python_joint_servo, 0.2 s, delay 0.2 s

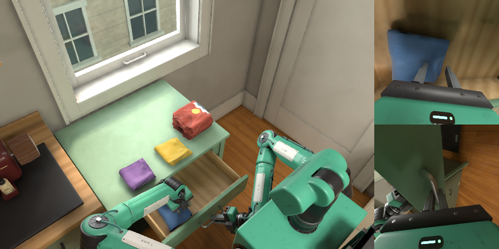R joints 60 21 -125 134 -20 -91 27, 345 9 672, 74 43 -52, -57 -1 -82, 10. L joints 90 32 -118 112 -95 54 76, 470 79 672, -6 -19 -98, -5 -98 20, 46. Torso joints 489. Base. Camera -13 468 1912, 52 -43 -74, -64 -77 1
right.servo_j([1.055, 0.371, -2.190, 2.340, -0.358, -1.588, 0.464])
right.gripper.move(0.010)
left.servo_j([1.569, 0.559, -2.051, 1.959, -1.665, 0.944, 1.334])
left.gripper.move(0.046)
torso.move(0.489)
base.move(0.000, 0.000, 0.000)

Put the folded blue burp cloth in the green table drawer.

right.servo_j([1.053, 0.370, -2.189, 2.340, -0.358, -1.590, 0.465])
right.gripper.move(0.000)
left.servo_j([1.562, 0.611, -2.050, 1.970, -1.659, 0.922, 1.282])
